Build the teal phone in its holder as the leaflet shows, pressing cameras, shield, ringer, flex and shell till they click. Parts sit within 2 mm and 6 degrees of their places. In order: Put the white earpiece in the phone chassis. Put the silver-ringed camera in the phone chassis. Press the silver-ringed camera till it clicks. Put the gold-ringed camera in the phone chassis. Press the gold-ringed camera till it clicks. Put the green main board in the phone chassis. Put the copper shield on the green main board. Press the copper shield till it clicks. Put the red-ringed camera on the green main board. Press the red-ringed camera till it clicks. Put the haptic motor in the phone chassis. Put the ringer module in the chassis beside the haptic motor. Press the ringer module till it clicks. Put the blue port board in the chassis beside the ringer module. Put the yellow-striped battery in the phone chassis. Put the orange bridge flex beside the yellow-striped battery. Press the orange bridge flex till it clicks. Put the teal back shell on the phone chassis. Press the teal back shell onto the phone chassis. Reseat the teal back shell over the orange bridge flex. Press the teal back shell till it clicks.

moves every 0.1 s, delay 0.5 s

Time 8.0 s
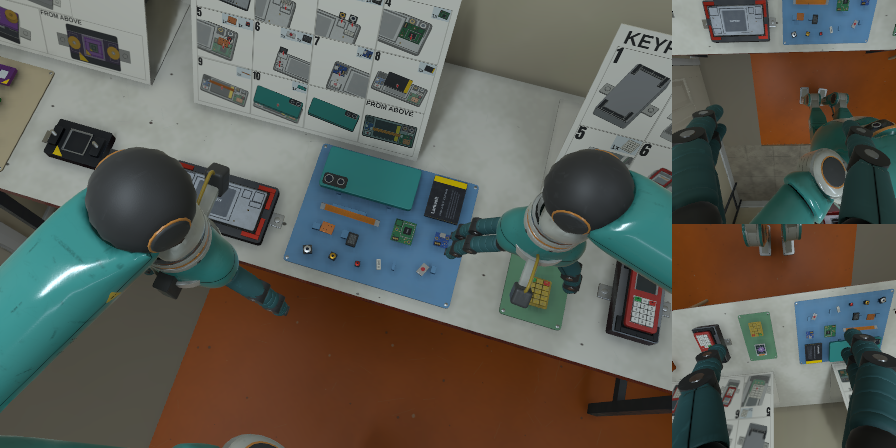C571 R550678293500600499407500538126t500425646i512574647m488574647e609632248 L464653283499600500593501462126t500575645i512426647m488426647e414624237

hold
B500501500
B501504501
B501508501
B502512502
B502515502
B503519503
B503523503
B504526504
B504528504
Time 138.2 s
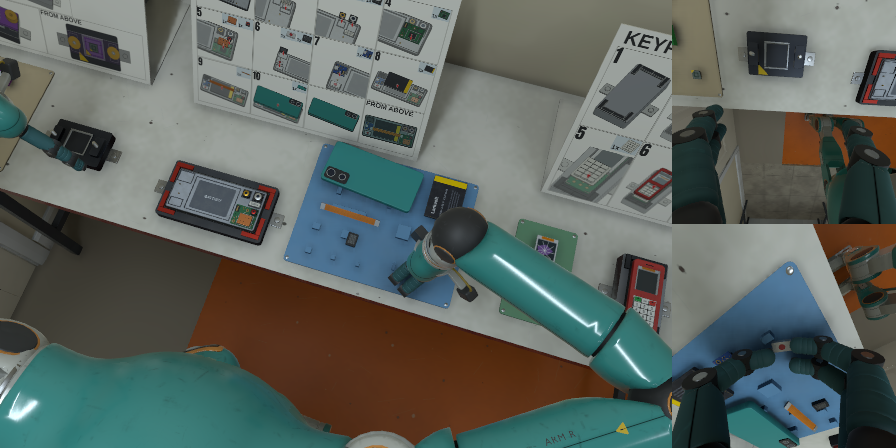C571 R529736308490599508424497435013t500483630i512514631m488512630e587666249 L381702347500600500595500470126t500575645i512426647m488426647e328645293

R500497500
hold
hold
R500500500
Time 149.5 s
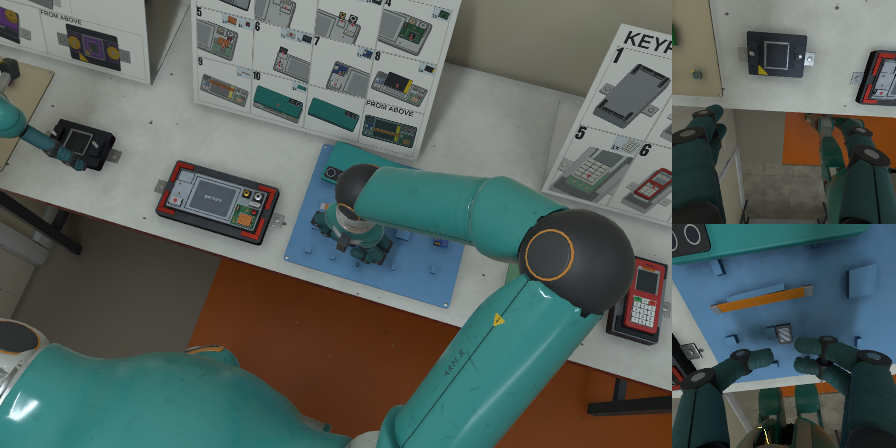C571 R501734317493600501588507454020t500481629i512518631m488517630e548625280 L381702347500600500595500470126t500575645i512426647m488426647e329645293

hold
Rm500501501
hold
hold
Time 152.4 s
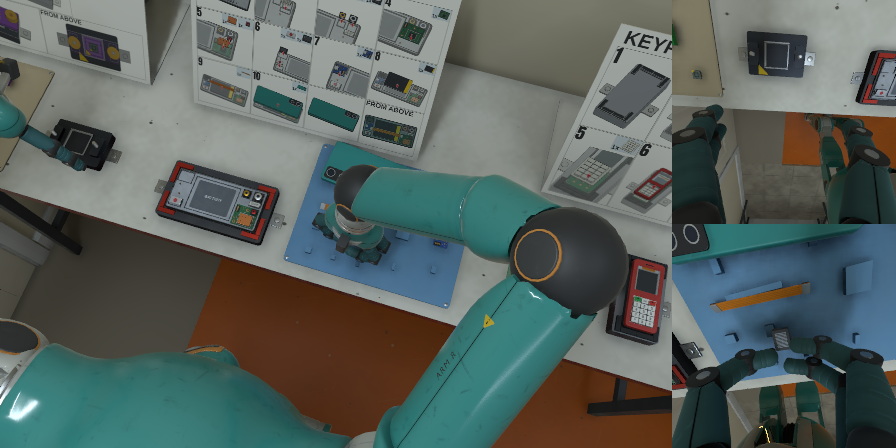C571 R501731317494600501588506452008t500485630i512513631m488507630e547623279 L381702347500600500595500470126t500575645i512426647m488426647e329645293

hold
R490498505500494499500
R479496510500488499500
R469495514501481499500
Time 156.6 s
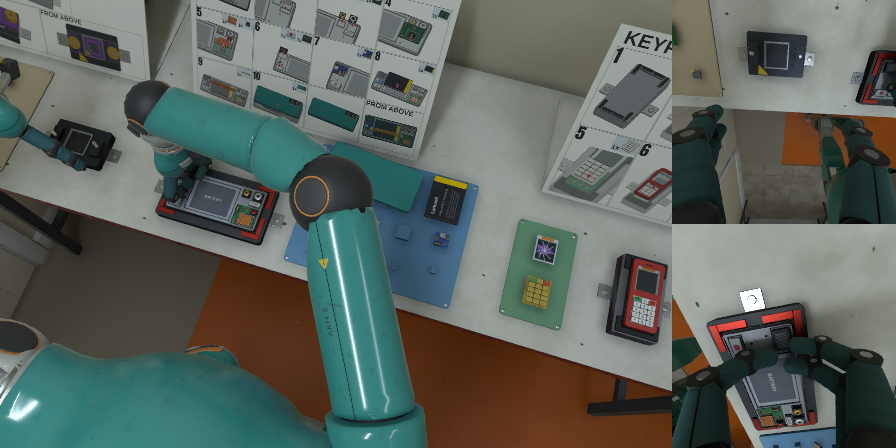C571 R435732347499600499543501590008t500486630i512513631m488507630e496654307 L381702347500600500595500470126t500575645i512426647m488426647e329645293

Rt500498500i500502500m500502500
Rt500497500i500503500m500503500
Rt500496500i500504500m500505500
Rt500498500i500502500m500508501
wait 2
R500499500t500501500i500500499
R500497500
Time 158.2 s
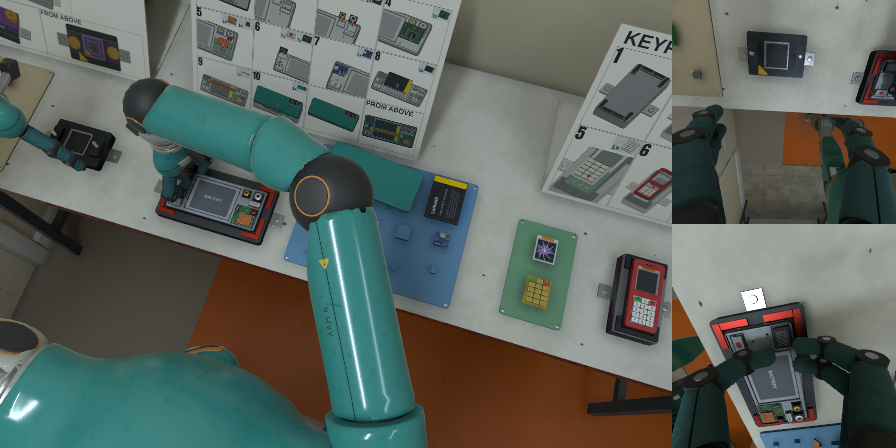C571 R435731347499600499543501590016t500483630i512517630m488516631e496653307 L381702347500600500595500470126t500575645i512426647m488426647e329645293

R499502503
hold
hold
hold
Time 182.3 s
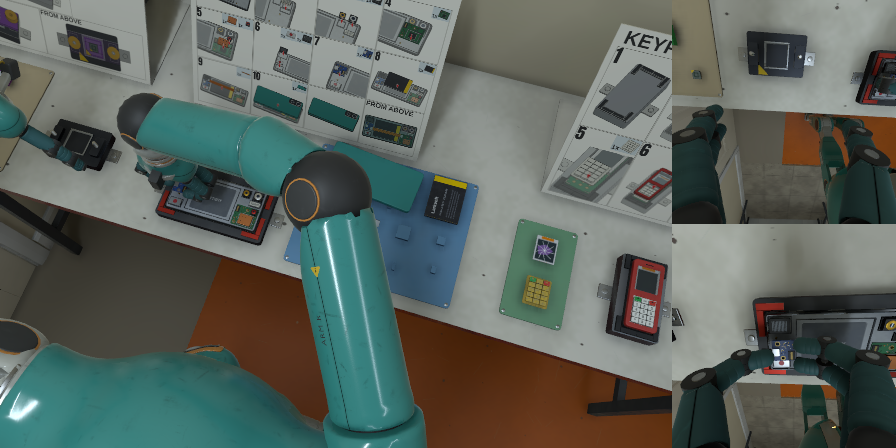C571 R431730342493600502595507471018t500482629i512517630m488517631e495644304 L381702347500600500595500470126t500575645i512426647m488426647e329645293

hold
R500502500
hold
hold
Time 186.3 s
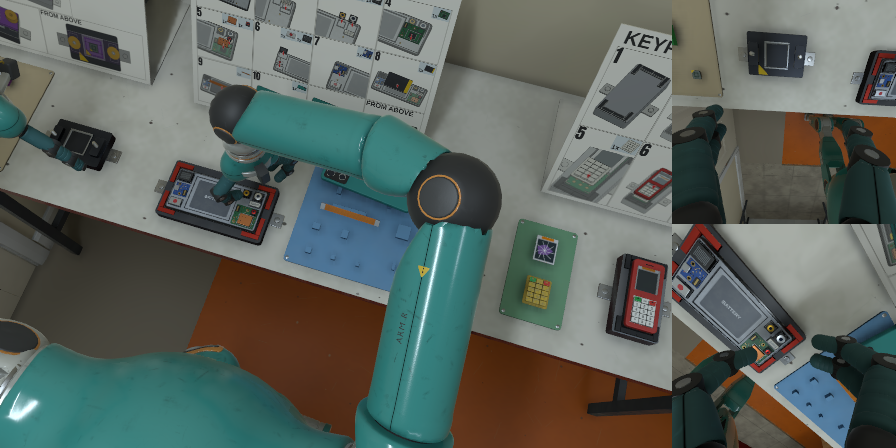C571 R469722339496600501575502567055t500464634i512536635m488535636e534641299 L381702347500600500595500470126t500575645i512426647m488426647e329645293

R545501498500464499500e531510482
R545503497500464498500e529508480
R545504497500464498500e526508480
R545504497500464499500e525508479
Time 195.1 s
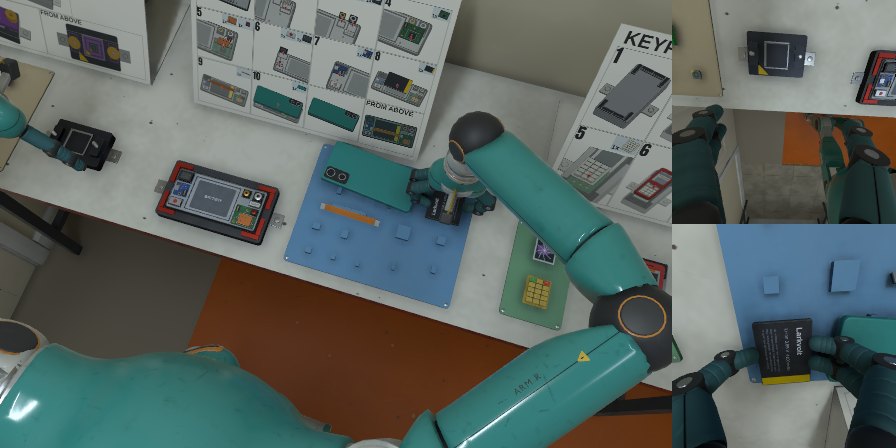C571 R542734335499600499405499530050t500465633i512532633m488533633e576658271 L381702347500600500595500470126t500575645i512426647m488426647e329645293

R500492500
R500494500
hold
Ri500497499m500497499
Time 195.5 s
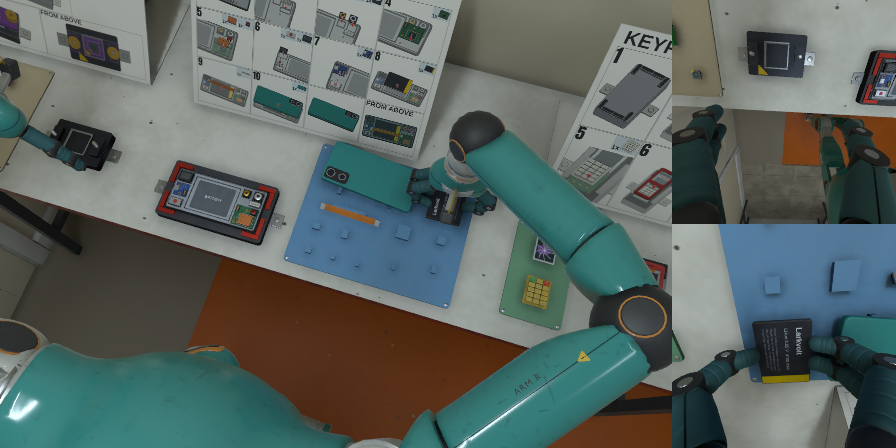C571 R543733335499600499405500530049t500466632i512532632m488532633e576657271 L381702347500600500595500470126t500575645i512426647m488426647e329645293

hold
hold
R489498500500505500500e495496506
R477496501500512500500e491492510
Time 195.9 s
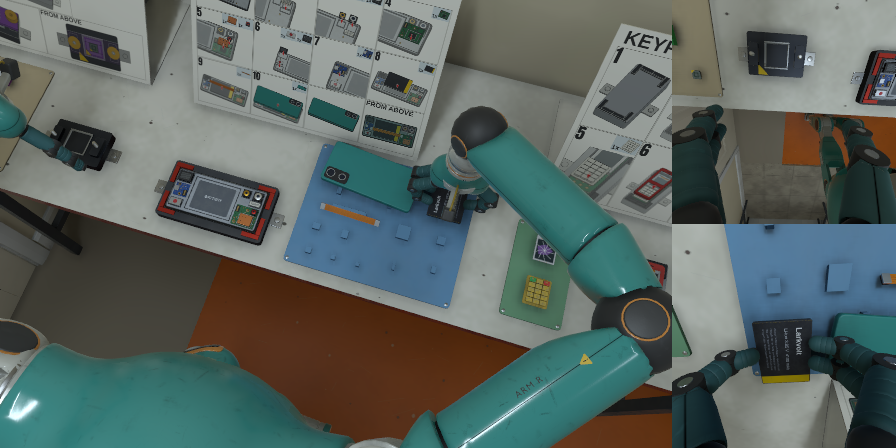C571 R543731335499600499405500530049t500466632i512532632m488532633e576657270 L381702347500600500595500470126t500575645i512426647m488426647e329645293

R465495501500516499500
R457495500500519500500
R453495501500520500500
R452495501500520500500
R451495501500520500500e475490523
R450495500500520500500
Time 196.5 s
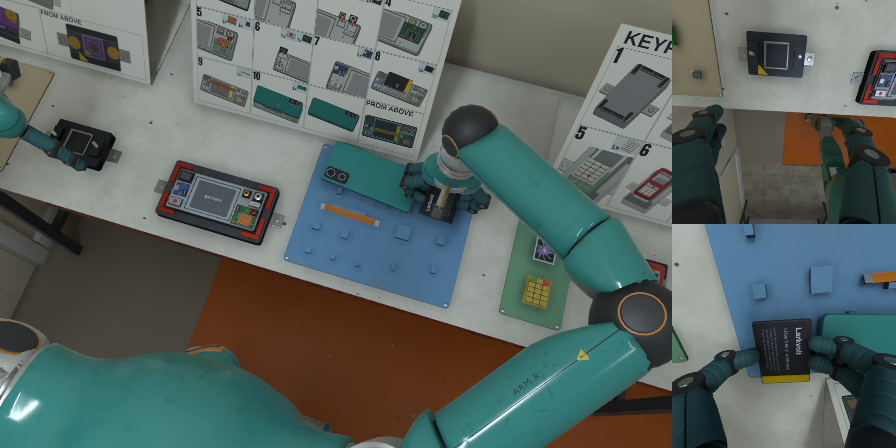C571 R536730336500600499409500541049t500466632i512532632m488532633e573654274 L381702347500600500595500470126t500575645i512426647m488426647e329645293

R450495501500520500500
R451496501500520500500
R451495501500520500500e465492521
R451496500500520500500e463491519
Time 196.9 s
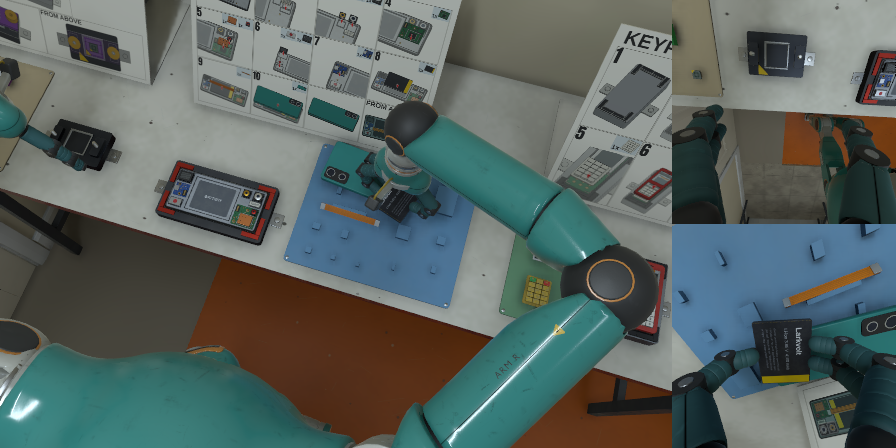C571 R516728336500600499425501566049t500466632i512532632m488532633e564652284 L381702347500600500595500470126t500575645i512426647m488426647e329645293

R451497500500520500500e461493518
R451497501501520500500
R450498501501520500500
R451500500501520500500
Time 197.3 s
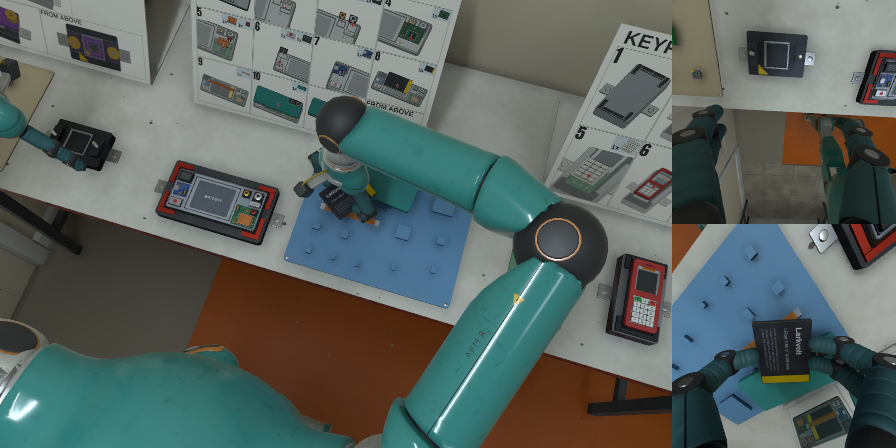C571 R494726337501600499447502585049t500466632i512532632m488532633e550648294 L381702347500600500595500470126t500575645i512426647m488426647e329645293

R451500501501520500500e455498510
R452501501500520500500e456499507
R457504500500520500500e460502505
R465506500501519500500e466503503
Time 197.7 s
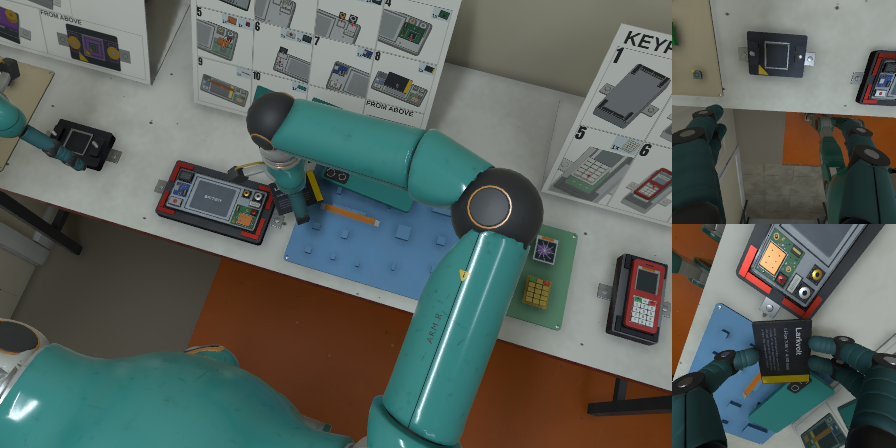C571 R473725337501600499475502597049t500466632i512532632m488532633e532646302 L381702347500600500595500470126t500575645i512426647m488426647e329645293

R476507500501517500500
R486507501501514501500
R494506501501509501500
R498505500500504500500
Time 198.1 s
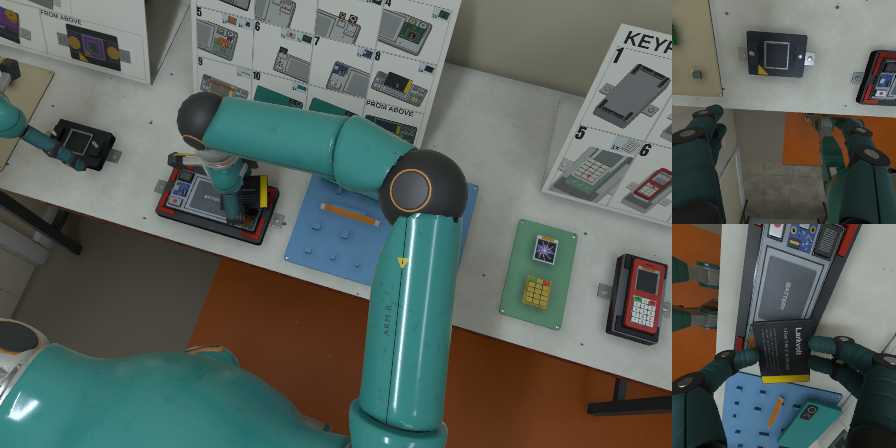C571 R452725337502600498505502600049t500466632i512532632m488532633e513646306 L381702347500600500595500470126t500575645i512426647m488426647e329645293

hold
hold
hold
hold
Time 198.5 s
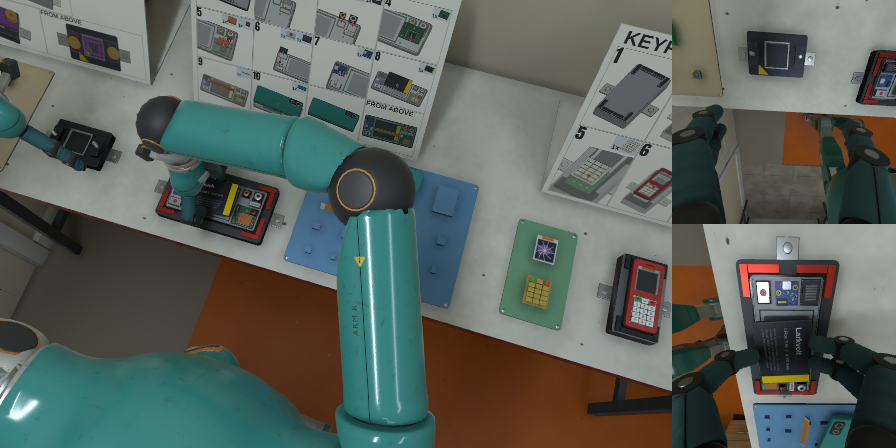C571 R442728338502600499529501596049t500466632i512532632m488532633e506648306 L381702347500600500595500470126t500575645i512426647m488426647e329645293

hold
R501503501
R501506503
R501506503
R500505501501500501500
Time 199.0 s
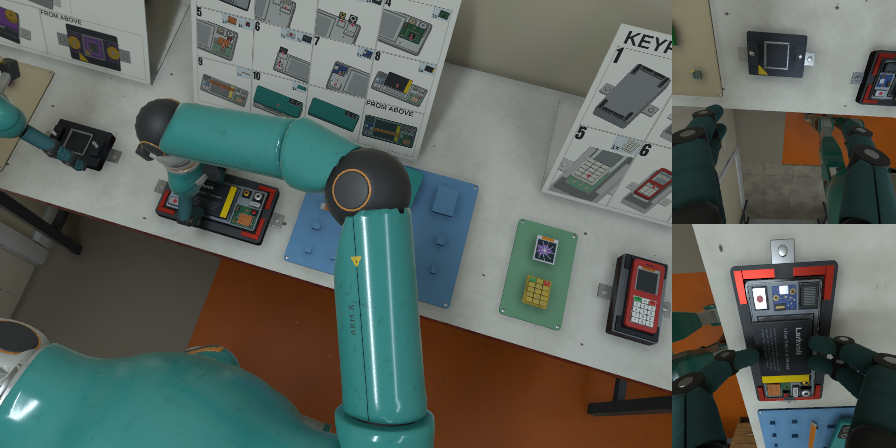C571 R442729338502600499530501595049t500466632i512532632m488532633e506648307 L381702347500600500595500470126t500575645i512426647m488426647e329645293

R500503500
R500502500
hold
hold
hold
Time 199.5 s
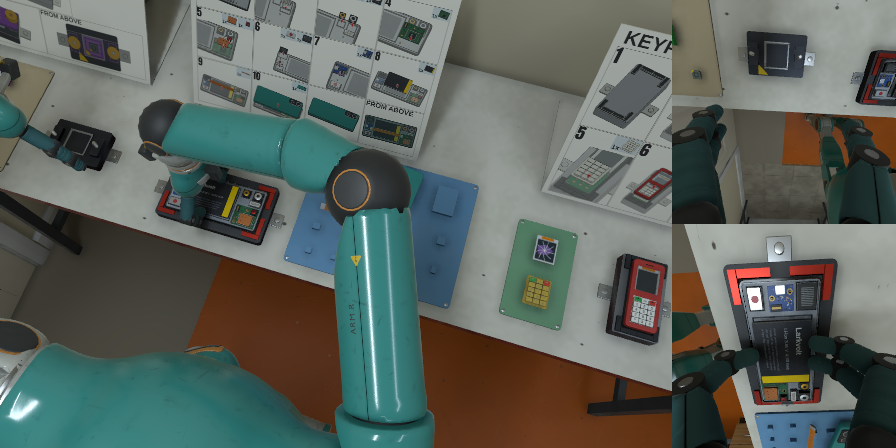C571 R443731339502600499530501595049t500466632i512532632m488532633e506650307 L381702347500600500595500470126t500575645i512426647m488426647e329645293

hold
hold
Rt500502499i500499499m500498499
Rt500499500i500499500m500499500
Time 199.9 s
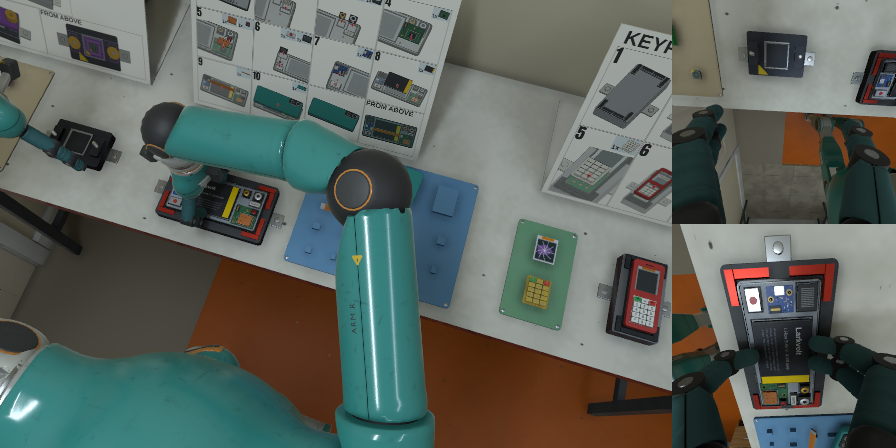C571 R442732338501600499530500595049t500466632i512532632m488532632e506650307 L381702347500600500595500470126t500575645i512426647m488426647e329645293

R500499500t500498502i500502502m500502502
R500497500t500499502i500502503m500502503
R500495500m500502502
R500494500i500501501m500501501
R500494500m500501500
Rt500499500i500501500
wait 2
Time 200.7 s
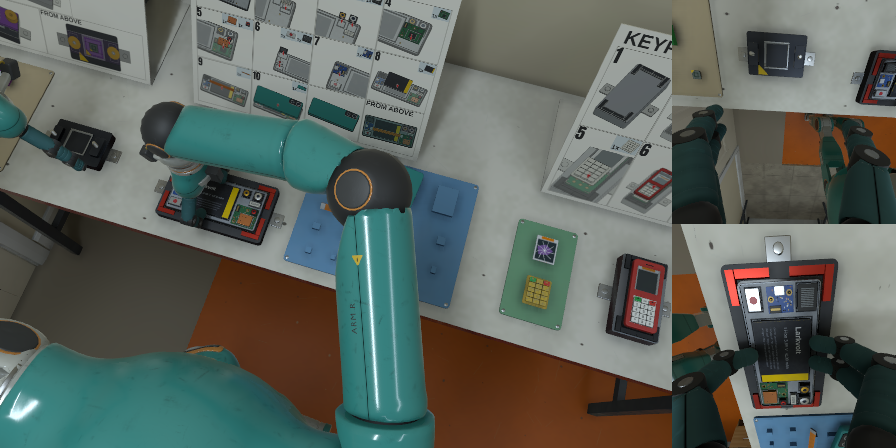C571 R442731339501600499530500595053t500465634i512534634m488534635e506650307 L381702347500600500595500470126t500575645i512426647m488426647e329645293

hold
hold
hold
R501498500
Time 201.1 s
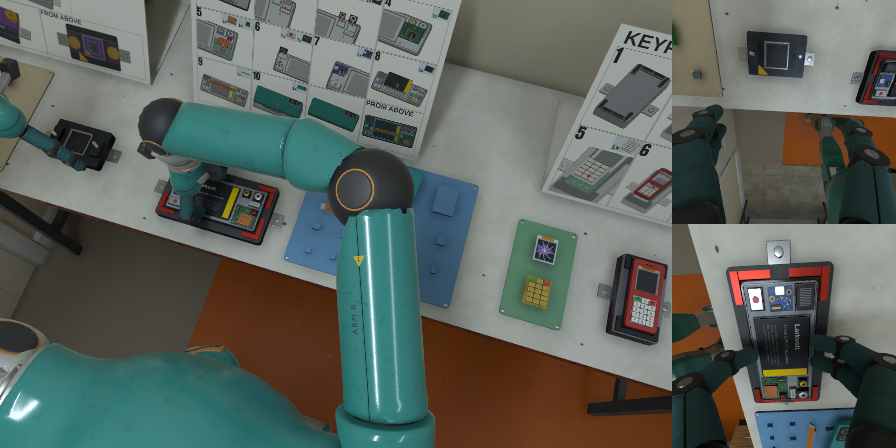C571 R442729339501600499530500595054t500464634i512535635m488535635e507649307 L381702347500600500595500470126t500575645i512426647m488426647e329645293

R507491499500495501500
R515485498500489502500
R527484496501481503500e534488494
R539486494501475503500
R546490494502472503500
R549494494502471503500
R550497493503470503500e554503483
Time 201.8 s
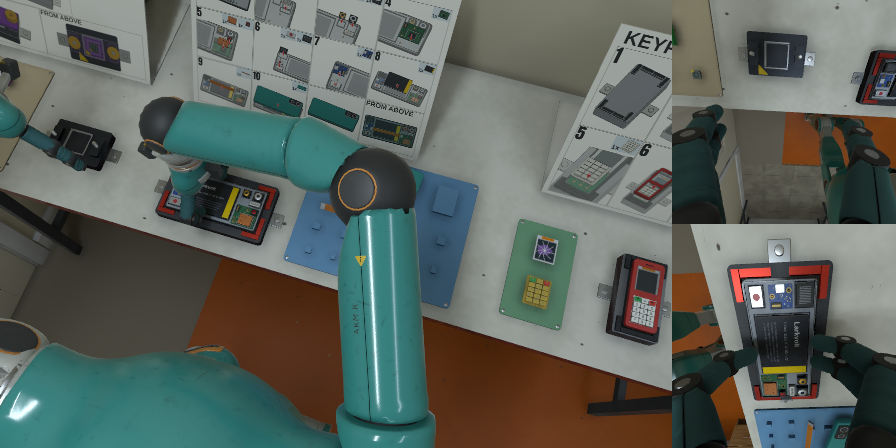C571 R444727338500600500525500597054t500464634i512535635m488535635e511647306 L381702347500600500595500470126t500575645i512426647m488426647e329645293

R550499493503470503500e552504479
R550501493504470503500e551509476
R550504493504470503500e547511474
R549505494505470502500
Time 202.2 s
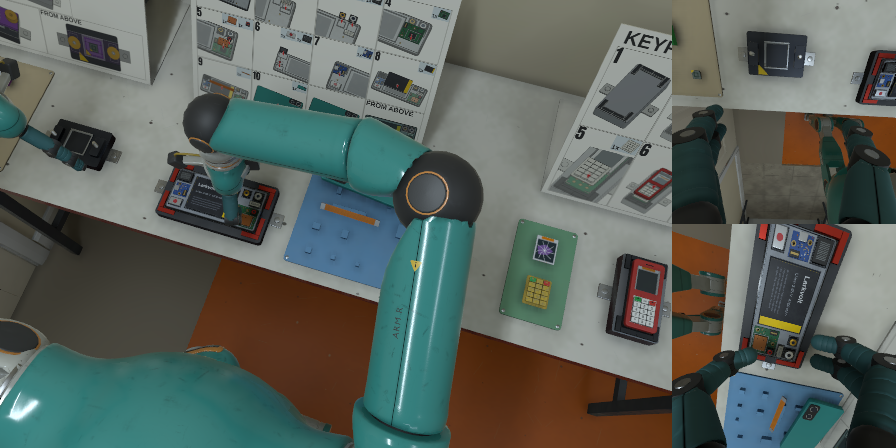C571 R461721336495600502488498599054t500464634i512535635m488535635e533645301 L381702347500600500595500470126t500575645i512426647m488426647e329645293

R548508493505470502500
R542511494505471502500
R534512496505473502500
R522512497504479501500
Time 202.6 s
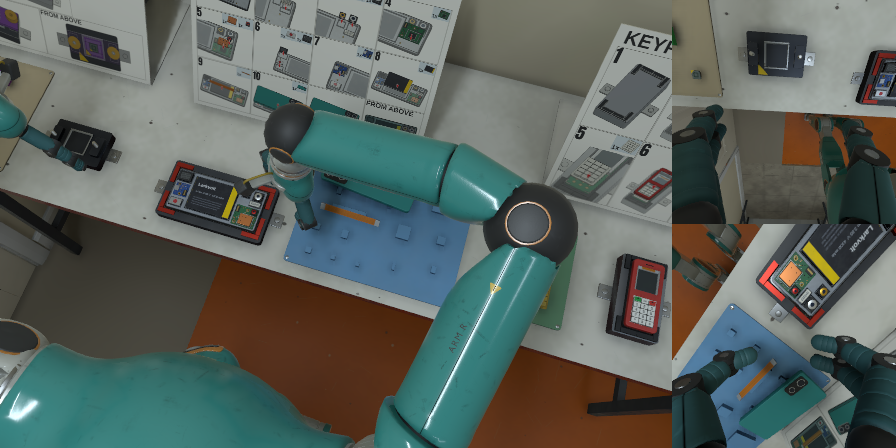C571 R483721333488599504446490584054t500464634i512535635m488535635e555648290 L381702347500600500595500470126t500575645i512426647m488426647e329645293

R512511498503485500500
R505508500502491500500
R501505500501496500500
hold
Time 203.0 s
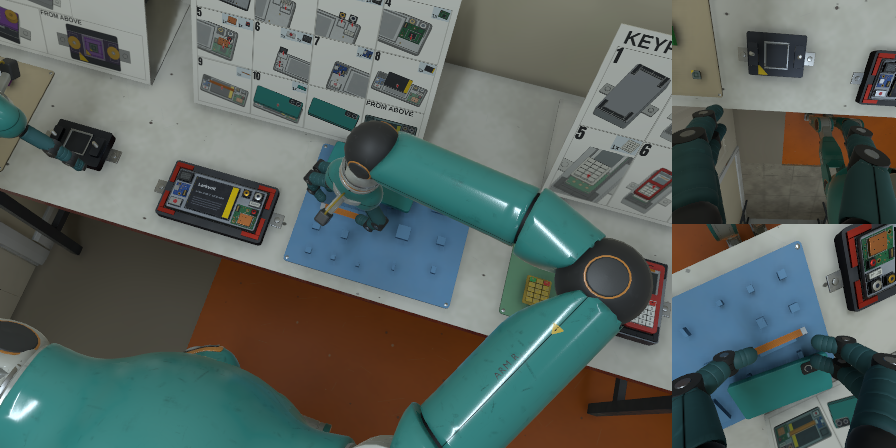C571 R502725330482598505417482552054t500464634i512535635m488535635e571655278 L381702347500600500595500470126t500575645i512426647m488426647e329645293

hold
hold
hold
hold
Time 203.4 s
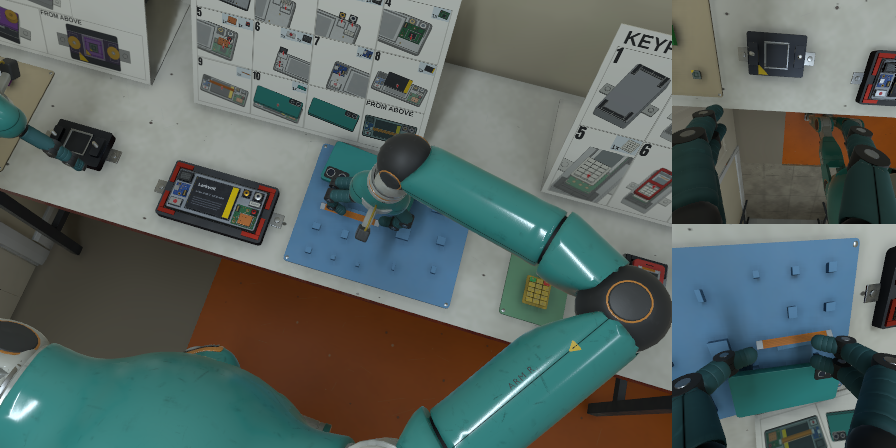C571 R507729329480598506408479534054t500464634i512535635m488535635e573657276 L381702347500600500595500470126t500575645i512426647m488426647e329645293

R501505500
R502509500
R502510500
R501508500e499501502
R500506500e499499501
R499503500
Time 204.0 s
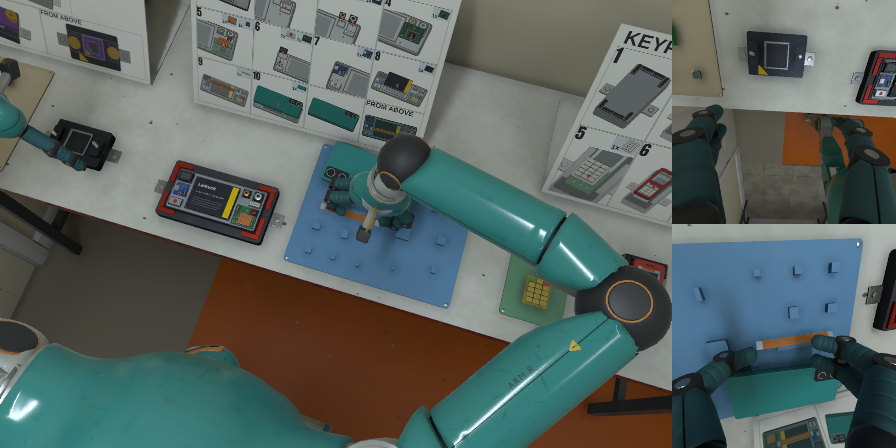C571 R507730329480598506408479534054t500464634i512535635m488535635e573658276 L381702347500600500595500470126t500575645i512426647m488426647e329645293

R500501500
R500501500
R498500501
R496500501
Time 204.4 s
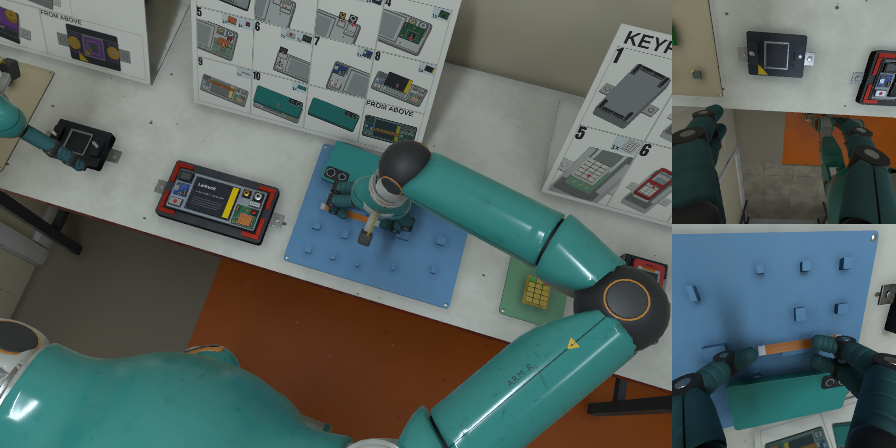C571 R507734329480598506408479534054t500464634i512535635m488535635e573659276 L381702347500600500595500470126t500575645i512426647m488426647e329645293

R495499502
R494500502
R494500502
R494500502
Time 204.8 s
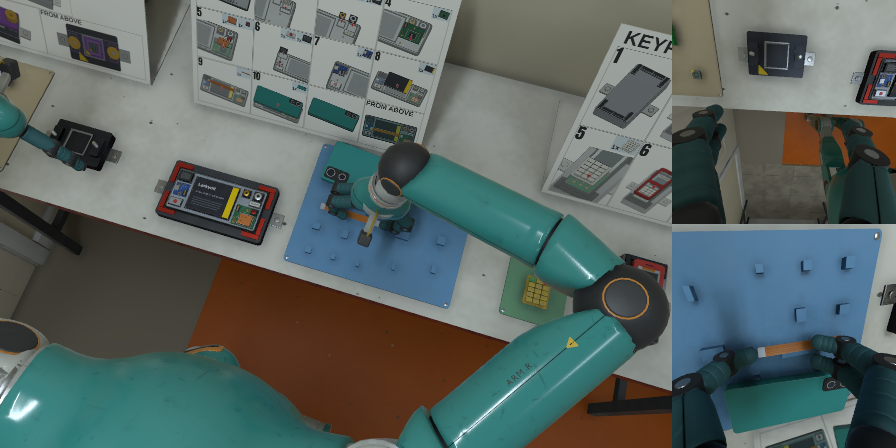C571 R507734329480598506408479534054t500464634i512535635m488535635e573659276 L381702347500600500595500470126t500575645i512426647m488426647e329645293

R493499502
R493500502
R494500502
R494500502
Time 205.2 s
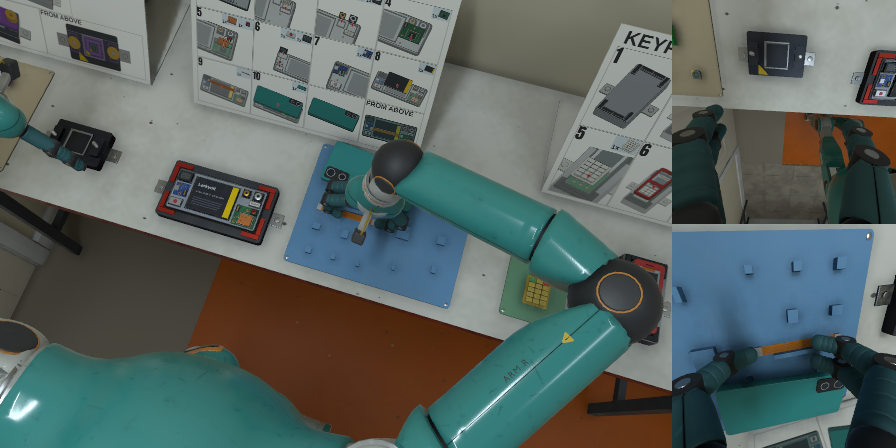C571 R505734330480598506408479534054t500464634i512535635m488535635e571659278 L381702347500600500595500470126t500575645i512426647m488426647e329645293

R495500502
R496500501
hold
hold
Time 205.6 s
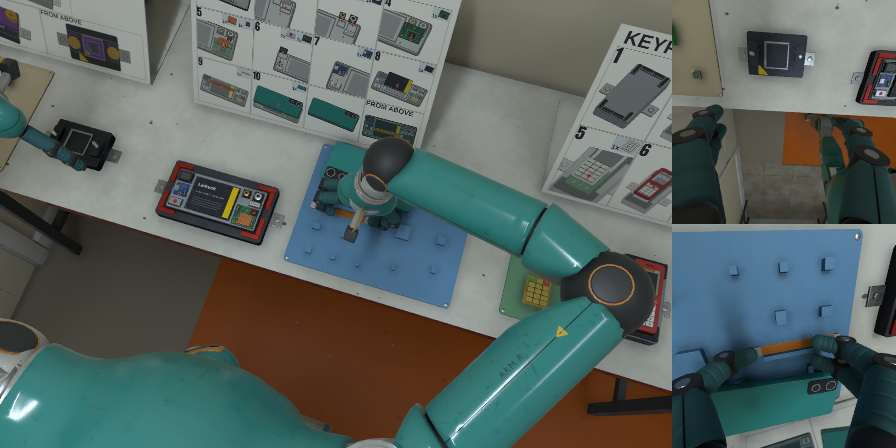C571 R502734331480598506408479534054t500464634i512535635m488535635e570659280 L381702347500600500595500470126t500575645i512426647m488426647e329645293

R502500499
R504500499
R504497499
R502493499
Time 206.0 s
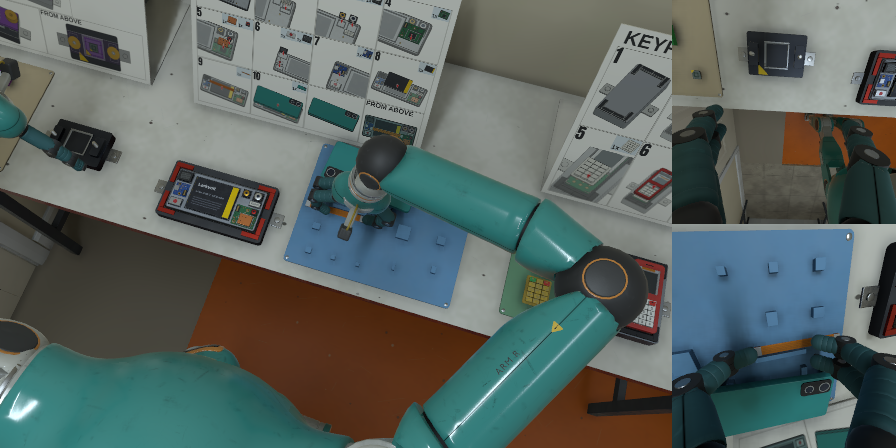C571 R500734331480598506408479534054t500464634i512535635m488535635e569659282 L381702347500600500595500470126t500575645i512426647m488426647e329645293

R500490500
R499489500
R500491500
hold
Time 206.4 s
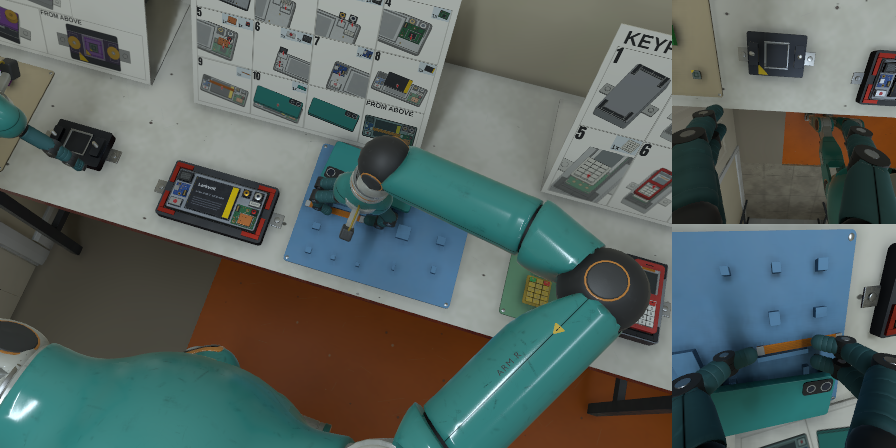C571 R501733331480598506408479534054t500464634i512535635m488535635e570659281 L381702347500600500595500470126t500575645i512426647m488426647e329645293

hold
hold
hold
R497497501499505500500t500509496i500492496m500492496
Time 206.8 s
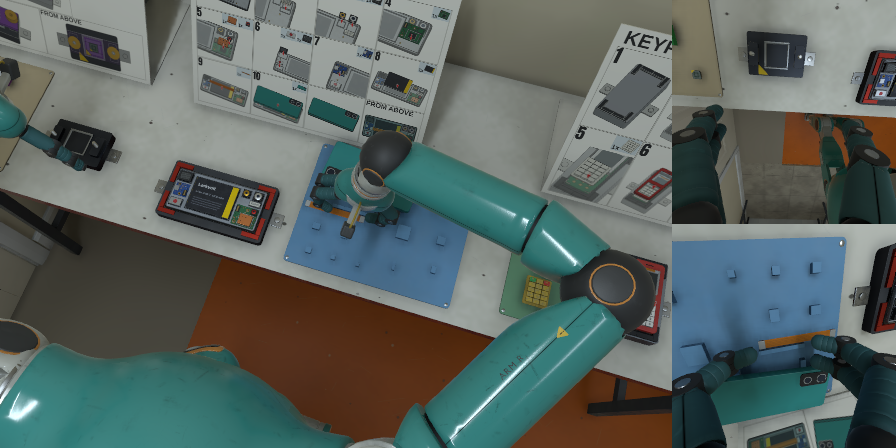C571 R501729331480598506408479534054t500464634i512535635m488535635e570657280 L381702347500600500595500470126t500575645i512426647m488426647e329645293

R493495502497511499500t500512496i500488496m500488496e493492505
R491496503496518499500t500510496e490491508
R490498504495524498500i500491498m500491498e488492510
R490499504494528498500t500504499i500494499m500494499
R490500503494530498500t500507500i500495500m500495500
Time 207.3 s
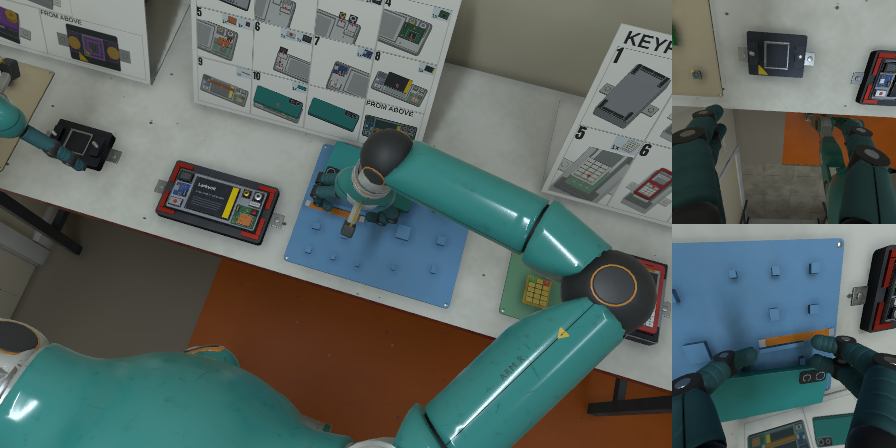C571 R501729331480598506409479536051t500466633i512534634m488533634e569657280 L381702347500600500595500470126t500575645i512426647m488426647e329645293

R490501503494530497500t500503500i500495500m500495500
R490502503495530497500t500502500i500495500m500495500
R490502504496531497500t500502500e483492511
R490502504496531497500t500503500e483491510
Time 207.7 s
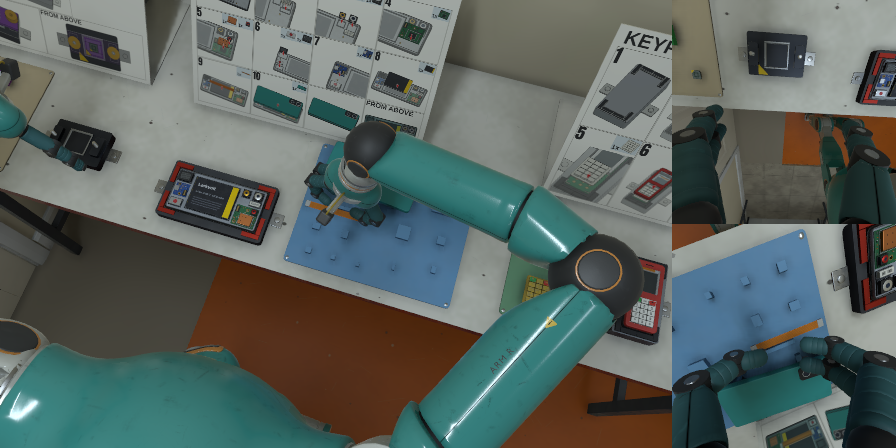C571 R497727333484599504426486566029t500476629i512521631m488521631e564654285 L381702347500600500595500470126t500575645i512426647m488426647e329645293

R490502503496530497500t500504500e483493510
R491504502496530497500t500502498i500497499m500497499e482494510
R490503503498529496500t500502500i500499500m500499500e484496509
R491504503498527496500t500502499i500498499m500498499e485499509
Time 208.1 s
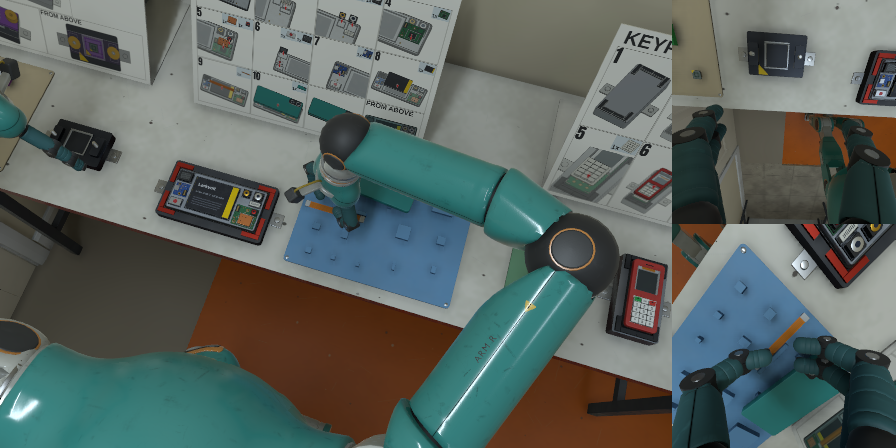C571 R493728334491600502463495593019t500480630i512516631m488516631e558651290 L381702347500600500595500470126t500575645i512426647m488426647e329645293

R491504503499522497500t500501501i500501501m500501501e487498507
R493506503499515498500e488498506
R495506501500508499500
R498503501500504500500
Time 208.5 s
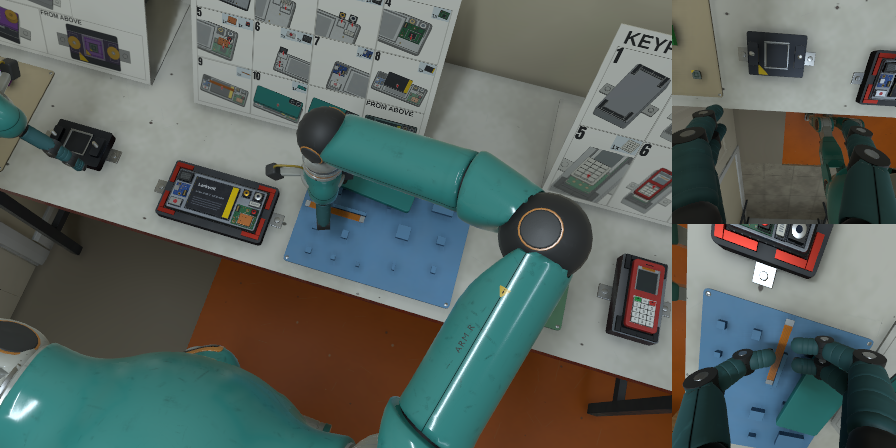C571 R489730335496600500506501600014t500483629i512514630m488514630e550649294 L381702347500600500595500470126t500575645i512426647m488426647e329645293

hold
R500501500
hold
hold
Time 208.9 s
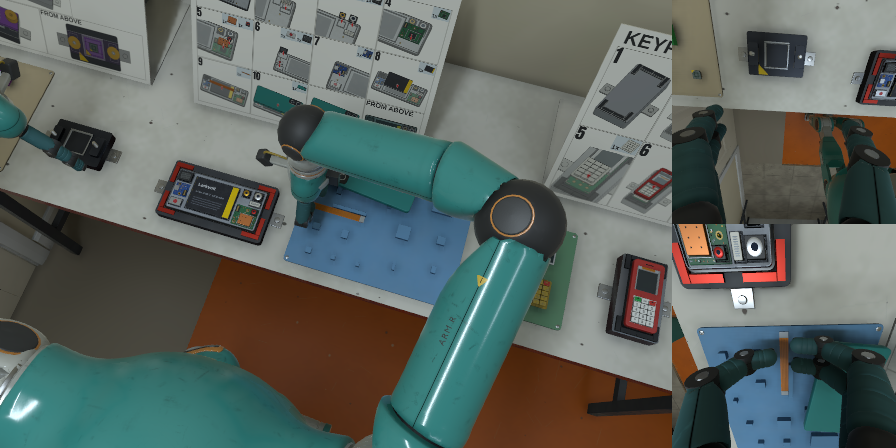C571 R486732336500600499530501595013t500484630i512514631m488514631e545648297 L381702347500600500595500470126t500575645i512426647m488426647e329645293

hold
R501506499
R501511498501500500500
R500512498
R500509499
R500506499
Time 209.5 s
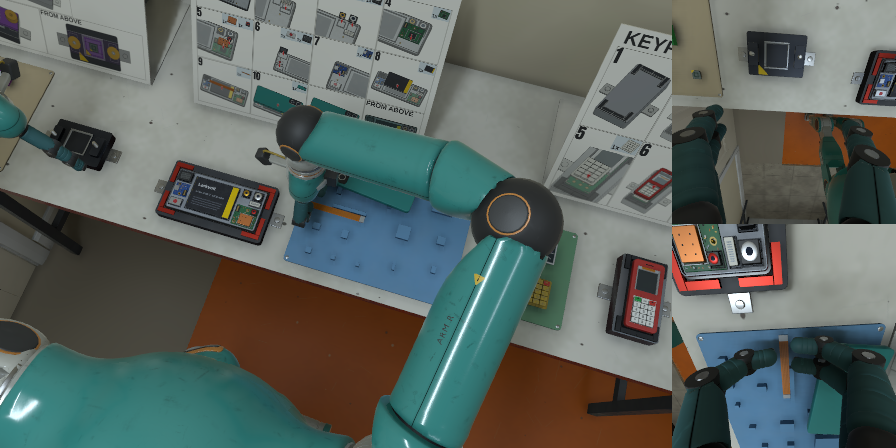C571 R486732336500600498531502595013t500484630i512515631m488515631e545649297 L381702347500600500595500470126t500575645i512426647m488426647e329645293

R500503500501501501500
hold
hold
hold
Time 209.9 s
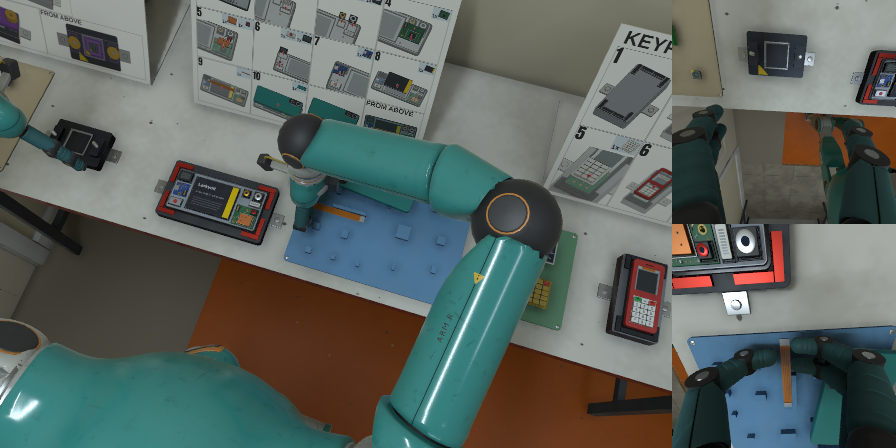C571 R486737336500600499531501595013t500484630i512515631m488515631e545651298 L381702347500600500595500470126t500575645i512426647m488426647e329645293

R500500500
hold
hold
Rt500505500i500495500m500495500
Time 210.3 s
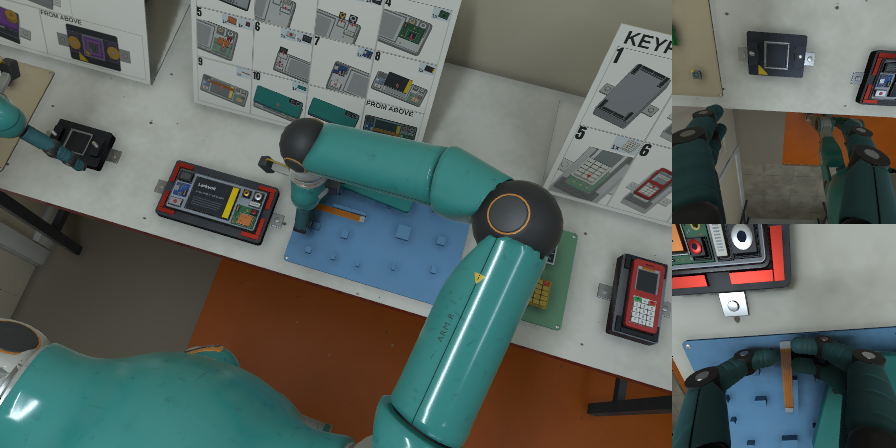C571 R486737336499600500532500595013t500484630i512515631m488515631e546651298 L381702347500600500595500470126t500575645i512426647m488426647e329645293

hold
Rt500505500i500494500m500494500
Rt500504500i500494500m500494500
Rt500499499i500499499m500499499
Rt500501498i500499498m500499498
Ri500499498
Rt500502499i500498499m500498499
hold
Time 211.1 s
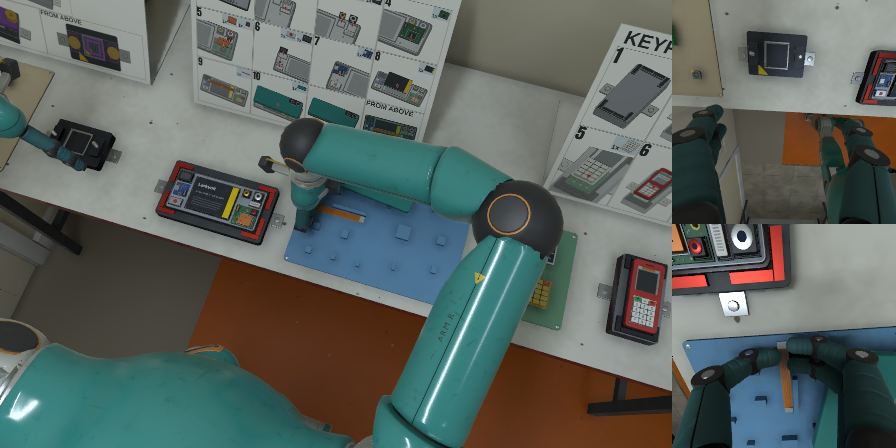C571 R486737336499600500532500595004t500489630i512510632m488509631e546651298 L381702347500600500595500470126t500575645i512426647m488426647e329645293

hold
R500499500
R500496500
R500492500
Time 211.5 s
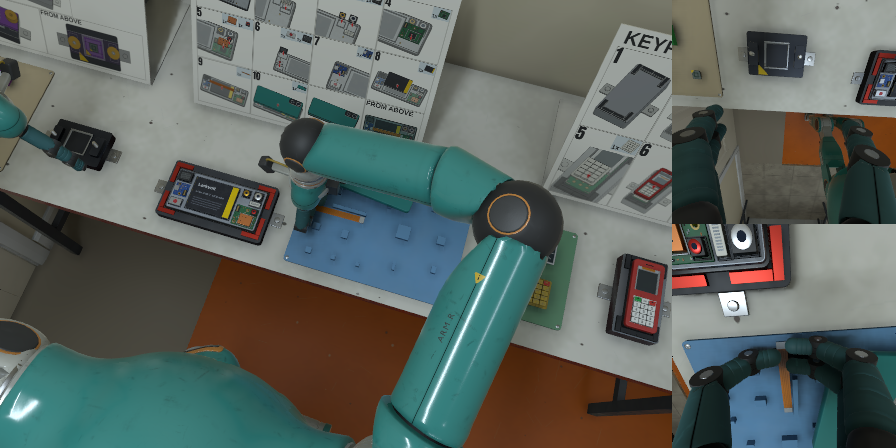C571 R486737336499600500532500595004t500489629i512509630m488509630e546651298 L381702347500600500595500470126t500575645i512426647m488426647e329645293

R500487500
R500487500
R500492500
R500497500
hold
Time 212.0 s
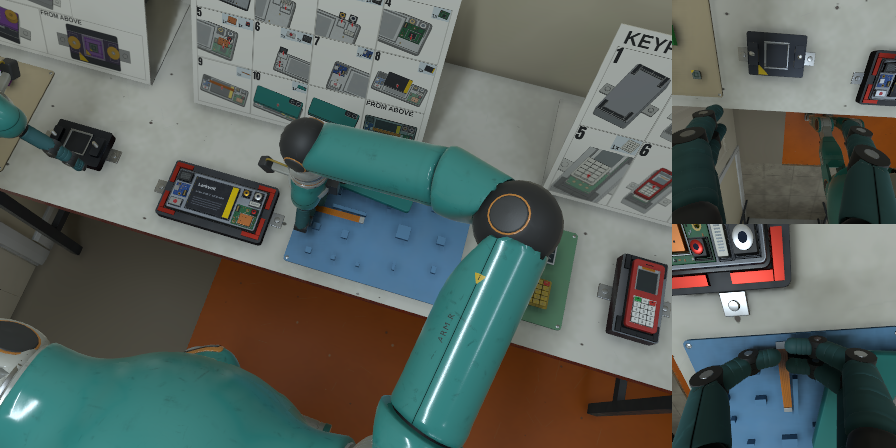C571 R486736336499600500532500595004t500488629i512509630m488509630e546651297 L381702347500600500595500470126t500575645i512426647m488426647e329645293

hold
hold
R490497501
R478495502
